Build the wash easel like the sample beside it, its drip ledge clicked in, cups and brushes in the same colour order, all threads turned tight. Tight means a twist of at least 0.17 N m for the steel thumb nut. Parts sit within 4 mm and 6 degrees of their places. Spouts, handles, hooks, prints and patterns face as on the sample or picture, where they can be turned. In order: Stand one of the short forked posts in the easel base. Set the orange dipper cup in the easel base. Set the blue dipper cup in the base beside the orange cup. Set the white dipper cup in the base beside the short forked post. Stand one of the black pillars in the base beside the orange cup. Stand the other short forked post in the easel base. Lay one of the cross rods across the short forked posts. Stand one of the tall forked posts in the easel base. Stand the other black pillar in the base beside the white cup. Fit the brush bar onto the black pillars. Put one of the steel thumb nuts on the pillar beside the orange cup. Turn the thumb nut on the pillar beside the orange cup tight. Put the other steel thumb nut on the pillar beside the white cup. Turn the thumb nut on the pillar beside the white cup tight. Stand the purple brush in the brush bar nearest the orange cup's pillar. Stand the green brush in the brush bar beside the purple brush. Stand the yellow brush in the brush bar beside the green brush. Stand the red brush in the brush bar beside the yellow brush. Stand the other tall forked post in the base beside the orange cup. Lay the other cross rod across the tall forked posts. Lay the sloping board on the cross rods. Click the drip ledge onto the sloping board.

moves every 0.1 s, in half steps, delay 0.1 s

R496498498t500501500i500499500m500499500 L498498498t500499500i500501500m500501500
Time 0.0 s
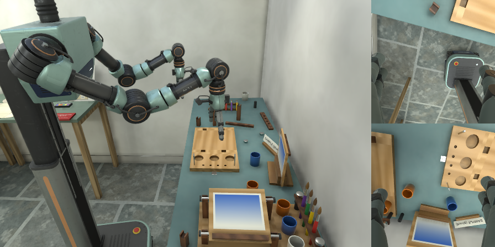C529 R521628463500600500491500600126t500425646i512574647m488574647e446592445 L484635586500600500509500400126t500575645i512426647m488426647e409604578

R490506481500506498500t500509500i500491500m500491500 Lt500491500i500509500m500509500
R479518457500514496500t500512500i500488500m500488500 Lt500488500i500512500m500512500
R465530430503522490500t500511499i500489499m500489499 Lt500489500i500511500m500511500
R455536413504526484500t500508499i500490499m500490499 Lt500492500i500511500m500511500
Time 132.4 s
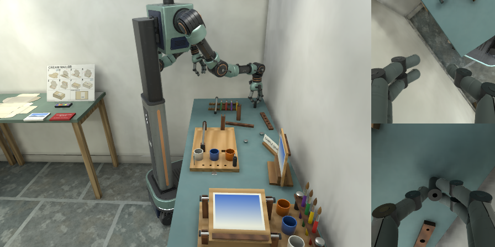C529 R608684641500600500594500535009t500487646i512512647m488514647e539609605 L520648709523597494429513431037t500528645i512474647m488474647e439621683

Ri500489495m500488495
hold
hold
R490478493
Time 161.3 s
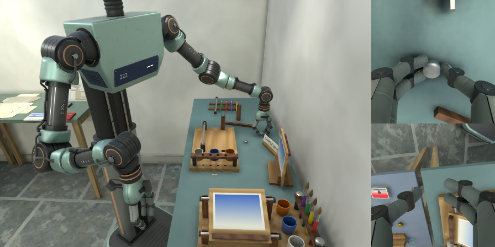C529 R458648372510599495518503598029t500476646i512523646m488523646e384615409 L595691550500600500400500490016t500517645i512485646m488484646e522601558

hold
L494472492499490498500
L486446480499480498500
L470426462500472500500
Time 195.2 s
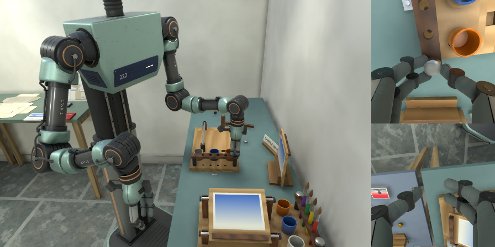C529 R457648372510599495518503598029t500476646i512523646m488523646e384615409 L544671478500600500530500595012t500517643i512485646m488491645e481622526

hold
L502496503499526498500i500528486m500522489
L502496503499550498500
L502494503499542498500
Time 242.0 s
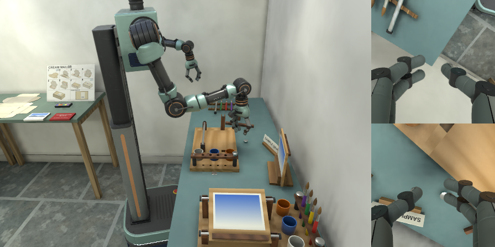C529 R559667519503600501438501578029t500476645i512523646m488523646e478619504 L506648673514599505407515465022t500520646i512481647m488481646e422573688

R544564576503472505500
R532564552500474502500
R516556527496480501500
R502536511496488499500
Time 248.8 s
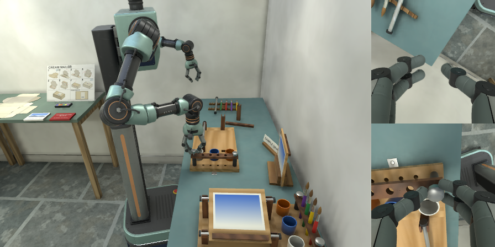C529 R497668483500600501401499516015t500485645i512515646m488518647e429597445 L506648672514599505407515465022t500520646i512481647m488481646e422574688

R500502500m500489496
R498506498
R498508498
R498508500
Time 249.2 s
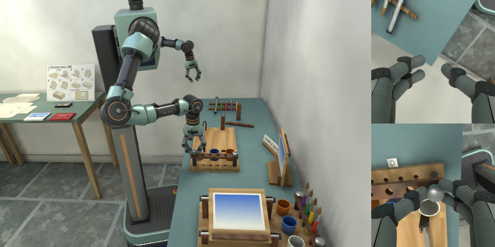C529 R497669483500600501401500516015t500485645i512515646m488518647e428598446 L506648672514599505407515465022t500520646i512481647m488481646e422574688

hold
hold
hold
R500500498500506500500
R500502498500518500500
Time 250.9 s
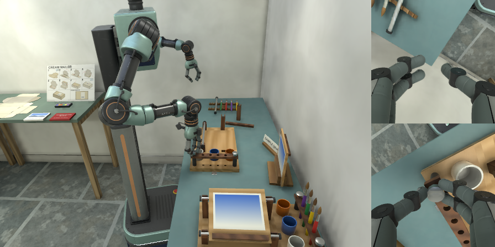C529 R496671483500600500552500585015t500485645i512515646m488518646e426598448 L506648673514599505407515465022t500520646i512481647m488481646e422574688

R502500500500620500500
R502500498498620500500
R502500498498622500500
R503500496500622500500
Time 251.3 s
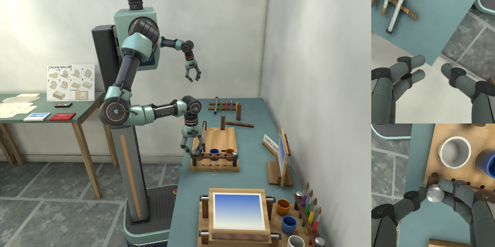C529 R496671484499600500600501506015t500485645i512515646m488518646e426599449 L506648673514599505407515465022t500520646i512481647m488481646e422574688

R503502496500622498500
R503502496500622500500
R501500496500624500500
R501500496500620500500
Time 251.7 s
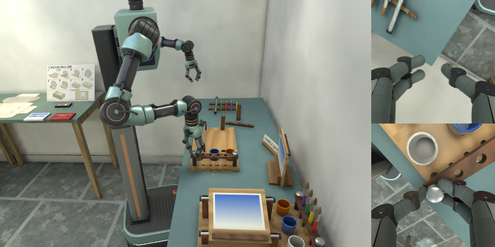C529 R496671485500600500570500428014t500484645i512514645m488517646e426600450 L506648673514599505407515465022t500520646i512481647m488481646e422574688

R501500496498622500500
R501500496500620500500
R499500496500622500500
R499500496500622500500
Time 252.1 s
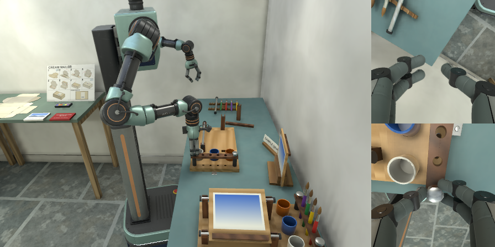C529 R497671484500600500493500400015t500484645i512514645m488517646e426600450 L506648673514599505407515465022t500520646i512481647m488481646e422574688

R499500496500618500500
R498498498500584500500
R498494498500538500500
R498492500
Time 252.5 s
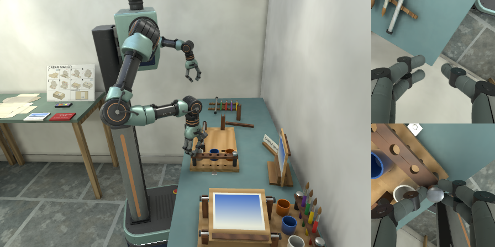C529 R497671484500600500426500433015t500484645i512514645m488517646e427600449 L506648672514599505407515465022t500520646i512481647m488481646e422574688

hold
hold
Rt500509497i500496499m500491497
R496496499500498500500t500504499i500498500m500496499
R496496499500494500500t500499500i500501500m500501500
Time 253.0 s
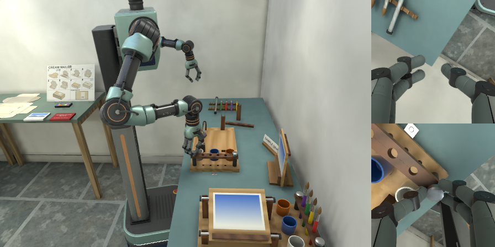C529 R497670484500600500423500436016t500484646i512515646m488518647e427599449 L506648672514599505407515465022t500520646i512481647m488481646e422574688

R498496500500486500500t500498500i500502500m500502500
R498496500500470500500t500498500i500503500m500503500
R498498500500452500500t500497500i500504500m500504500
R496500499500422500500
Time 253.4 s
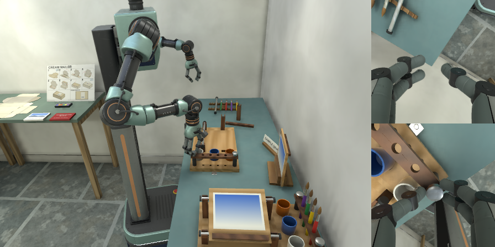C529 R497670484500600500434500425021t500481646i512518646m488520647e427599449 L506648672514599505407515465022t500520646i512481647m488481646e422574688

R496500499500394500500t500497500m500501500
R498500500500380500500
R498498500500376500500t500499499i500501500
R498500500500376500500i500501500
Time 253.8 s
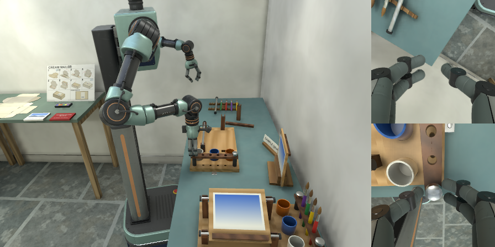C529 R497670484500600500502500400026t500478646i512520646m488522647e427599449 L506648672514599505407515465022t500520646i512481647m488481646e422574688

R496500497500378500500i500501500
R496500497500376500500
R496498497500374500500i500501500
R498498498500376500500
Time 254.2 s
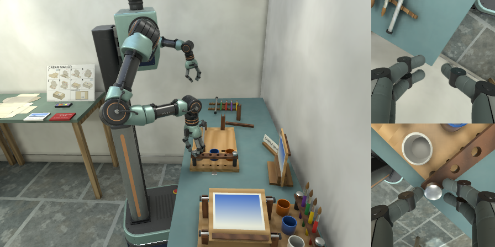C529 R496670484500600500577500436027t500478645i512521646m488522647e426599448 L506648672514599505407515465022t500520646i512481647m488481646e422574688

R498498498500374500500
R498500498500378500500
R500500498500378500500
R501500496500376500500
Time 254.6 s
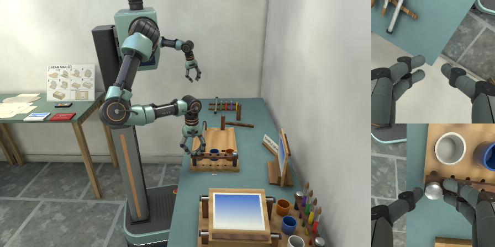C529 R496670483500600500598500517027t500478645i512522646m488522647e426599448 L506648672514599505407515465022t500520646i512481647m488481646e422574688

R501498496500374500500
R500500498500374500500
R500500498500374500500
R500500498500376500500
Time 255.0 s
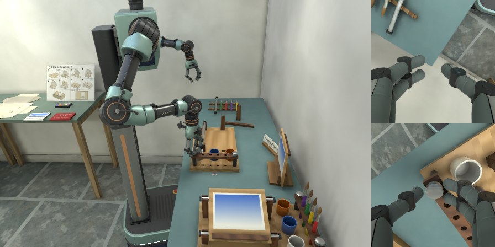C529 R497670483500600500550500587027t500478645i512522646m488522647e427598448 L506648672514599505407515465022t500520646i512481647m488481646e422574688

R500498498500374500500
R500498500500378500500
R502498500500376500500
R500500500500376500500
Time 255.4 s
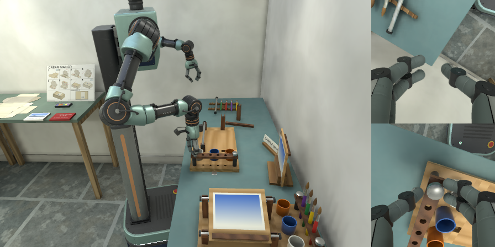C529 R497670483500600500465500594027t500478645i512522646m488522647e427598447 L506648672514599505407515465022t500520646i512481647m488481646e422574688

R500500500500376500500
R500500500500378500500
R500498502500380500500
R498498502500382500500
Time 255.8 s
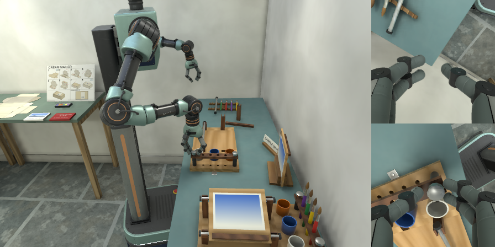C529 R497670483500600500406500534027t500478645i512522646m488522647e427599448 L506648672514599505407515465022t500520646i512481647m488481646e422574688

R498500502500384500500
R498500500500420500500
R500500500500464500500
hold
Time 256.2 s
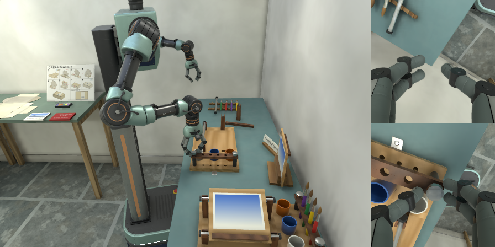C529 R497670484500600500405500470027t500478645i512522646m488522647e427599449 L506648672514599505407515465022t500520646i512481647m488481646e422574688

hold
R498498498500502500500t500503500i500497500m500496499
R498498498500506500500t500503499i500497499
R498498498500520500500t500514495i500489497m500488496
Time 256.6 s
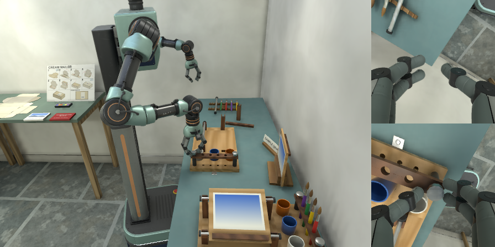C529 R497670484500600500405500469024t500479645i512520646m488521647e427599449 L506648672514599505407515465022t500520646i512481647m488481646e422574688

R498500500500540500500t500503499i500498499m500497499
R498500498500574500500t500512495i500491497m500489496
R498498498500602500500t500515494i500489496m500486495
R498498498500616498500t500515494
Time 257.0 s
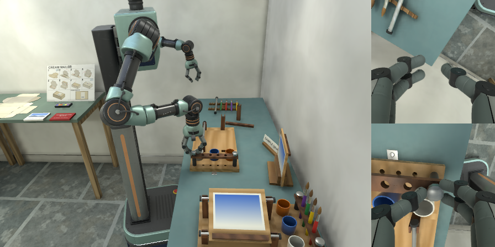C529 R497670483500600500400500507016t500484643i512516645m488518646e427599449 L506648672514599505407515465022t500520646i512481647m488481646e422574688

R498498498500618498500t500515494m500486495
R498498500500618500500t500514495i500490497
R500498500500618500500t500513495i500491497m500487496
R500500500500622500500
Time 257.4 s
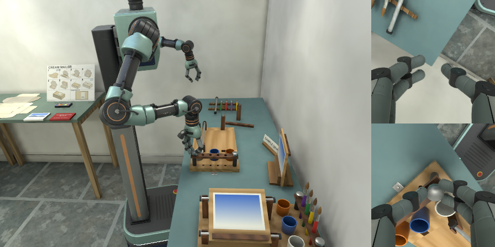C529 R497670483500600500438500578015t500484644i512515645m488518646e427598448 L506648672514599505407515465022t500520646i512481647m488481646e422574688

R500500500500618500500t500514494i500490497
R500500500500620500500m500486495
R500500500500622500500
R502500500500622500500t500512495i500491497m500488496
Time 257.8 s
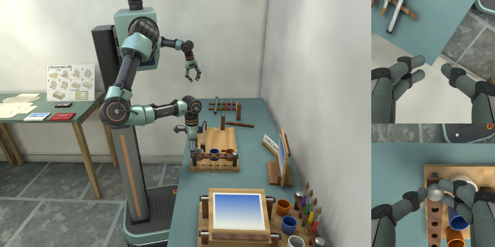C529 R496670483499600500517500599015t500484644i512515645m488518646e427598448 L506648672514599505407515465022t500520646i512481647m488481646e422574688

R502500498500618500500i500492497m500489496
R502500498498620498500t500511496i500493498m500490497
R502500498498622500500t500510496
R502500498500620500500
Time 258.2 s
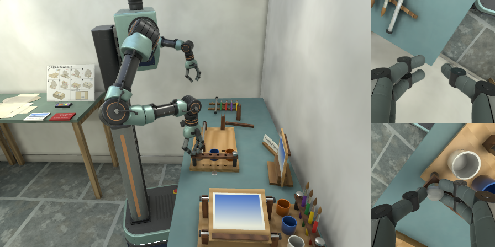C529 R496670484500600500585500553016t500484644i512516645m488517646e426599448 L506648673514599505407515465022t500520646i512481647m488481646e422574688

R502500498500618500500t500510496i500494498m500491497
R502500498500620500500t500509496i500495498m500492497
R503500496500622500500
R501500496498620500500
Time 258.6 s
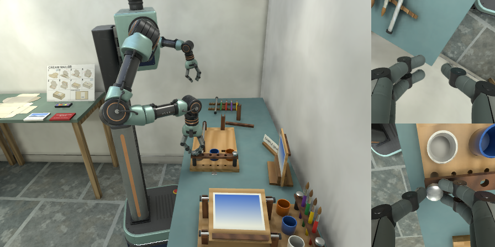C529 R496670484499600501596501473016t500483644i512515645m488517646e426599449 L506648673514599505407515465022t500520646i512481647m488481646e422574688

R500500498498622500500t500512495i500495498
R500500498500620500500t500514494i500493497m500491497
R501500496500618500500t500514494i500492497m500490496
R501500496500620500500t500514495i500493498m500490497
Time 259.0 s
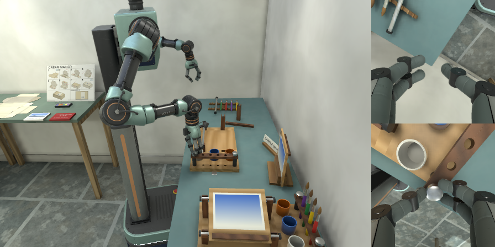C529 R497670484500600501544501410015t500483644i512515645m488517646e426599449 L506648673514599505407515465022t500520646i512481647m488481646e422574688

R501500496500620500500t500515494i500492497m500489496
R501500496500618500500t500516494i500491497m500488496
R501500496500620500500
R501500496500618500500t500513495i500493498m500489497
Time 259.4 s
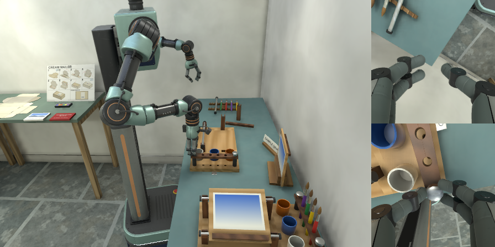C529 R497670484500600501472501404015t500484644i512515645m488517646e427599449 L506648673514599505407515465022t500520646i512481647m488481646e422574688

R498500498500586500500t500512495i500494498m500490497
R498500498500540500500t500510496i500495498m500491497
Rt500509496m500492497
Rt500505499i500499500m500495499
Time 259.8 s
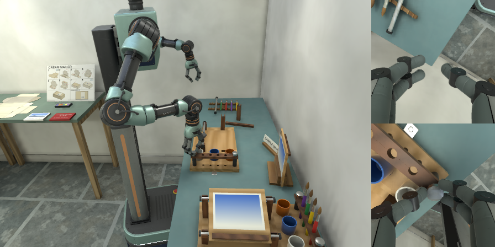C529 R497670484500600500422500437015t500484644i512515645m488518646e427599449 L506648672514599505407515465022t500520646i512481647m488481646e422574688

R498500500500500500500
Rt500502499m500498499
R498500498500496500500t500500499i500499500m500500499
R498500498500484500500t500499500i500501500m500501500
R498500500500468500500t500498500i500503500m500503500
R498500500500438500500
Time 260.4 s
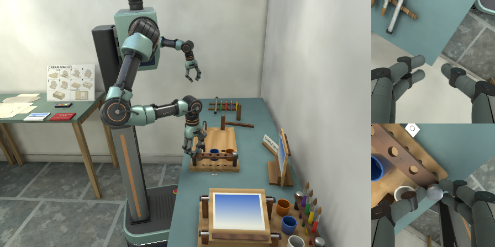C529 R497670484500600500427500431019t500482645i512516646m488519646e427599449 L506648672514599505407515465022t500520646i512481647m488481646e422574688

R498500500500406500500m500502500
R496500499500386500500
R496498499500382500500
R496498499500380500500
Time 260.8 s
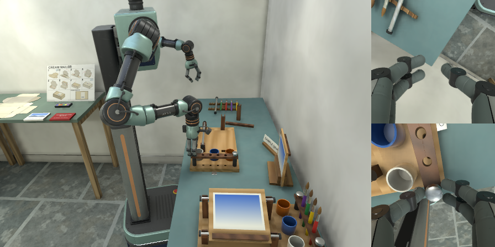C529 R497671484500600500484500401023t500480645i512519646m488521646e427600449 L506648672514599505407515465022t500520646i512481647m488481646e422574688

R496498499500380500500
R496500497500382500500
R498500498500382500500
R499500496500380500500
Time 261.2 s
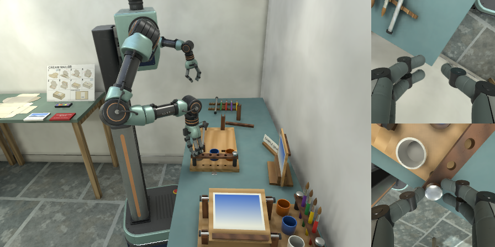C529 R496670484500600500563500422023t500480645i512519646m488521646e426599449 L506648672514599505407515465022t500520646i512481647m488481646e422574688

R499498496500380500500t500501499
R499498496500378500500
R498500498502378500500
R498500498500380500500
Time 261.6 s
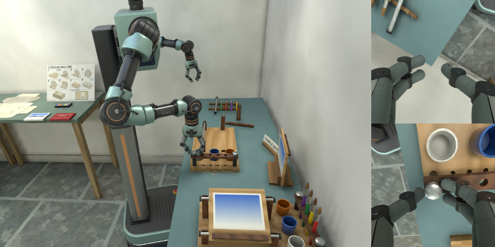C529 R496670484500600500600500496023t500480644i512519646m488521646e426599448 L506648672514599505407515465022t500520646i512481647m488481646e422574688

R501500496500380500500
R500498498500380500500
R500498498500380500500
R500498498500382500500i500499499
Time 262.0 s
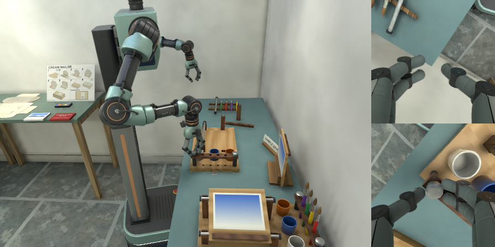C529 R497670483500600500570500572023t500480644i512519646m488521646e427598448 L506648672514599505407515465022t500520646i512481647m488481646e422574688

R500500498500380500500
R500500498500382500500
R500500498500382500500
R500498498500382500500i500498500
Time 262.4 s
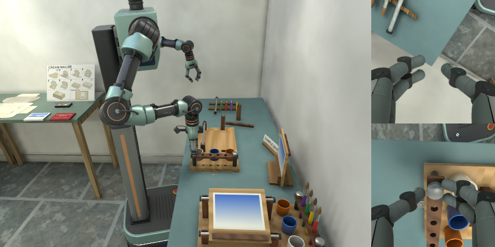C529 R497670483500600500493500600023t500481644i512520646m488521646e427598448 L506648672514599505407515465022t500520646i512481647m488481646e422574688

R500498500500380500500
R500498500500380500500
R502500500500378500500i500497499
R500500500500380500500
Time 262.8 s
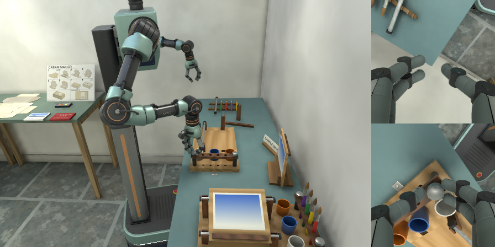C529 R497670483500600500428500569022t500481644i512519646m488521646e427599448 L506648672514599505407515465022t500520646i512481647m488481646e422574688

R500500502500382500500
R500500502500382500500
R500498502500400500500
R498498500500446500500
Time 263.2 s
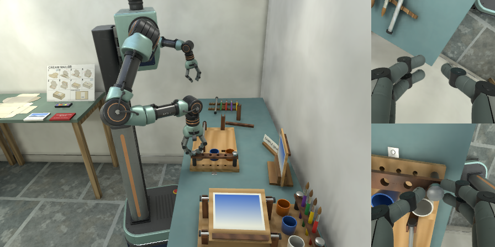C529 R497671484500600500402500483022t500481644i512518645m488521646e427599449 L506648672514599505407515465022t500520646i512481647m488481646e422574688

hold
Ri500499500
Ri500501500
Rt500497501i500502501
R498500498500502500500t500504500i500497500m500495499
R498500498500512500500t500516494i500487496m500486495
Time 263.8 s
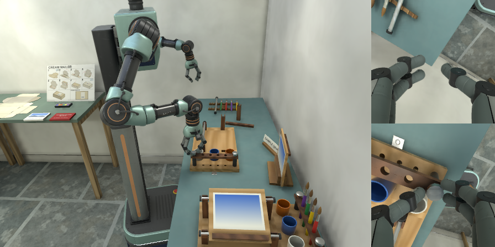C529 R497670484500600500405500469023t500480644i512519646m488521646e427599449 L506648672514599505407515465022t500520646i512481647m488481646e422574688

R498500498500528500500t500499501i500500501m500499501
R500498500500552500500t500503499i500498499m500497499
R500498498500584500500t500515494i500490496m500487496
R500500498500608498500t500523489i500483493m500481492
